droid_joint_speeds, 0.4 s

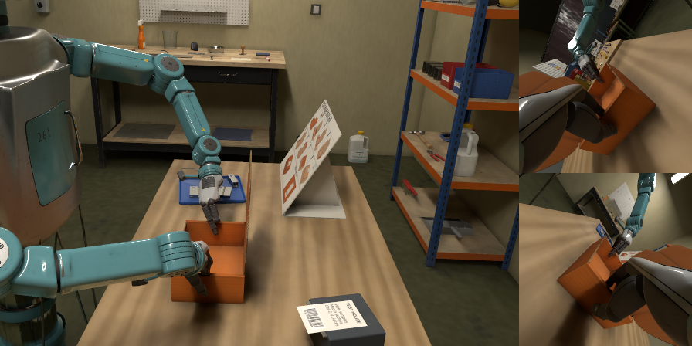R joints 38 39 -48 84 97 -52 -82, 484 -145 53, 25 25 -94, -1 97 25, 17, tips 15 25 124, 16 69 125, 7 43 74. L joints 83 37 -121 87 -7 13 59, 482 90 52, 26 -23 -94, -4 97 -25, 0, tips 16 -35 124, 16 -54 126, 7 -45 62. Torso joints 357. Base. Camera 596 -995 657, 0 93 -38, 100 2 4

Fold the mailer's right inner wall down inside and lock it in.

[0.03, 0.00, 0.01, -0.03, 0.09, -0.05, -0.07, 0.83, 0.000, 0.000, 0.000, 0.000, 0.000, 0.000, 0.000, 0.000, 0.000, 0.01, 0.05, 0.04, 0.02, 0.00, 0.07, -0.02, 0.98, -0.006, 0.030, 0.005, -0.004, -0.031, 0.008, 0.000, 0.000, 0.000, 0.000, 0.000, 0.000, 0.000]
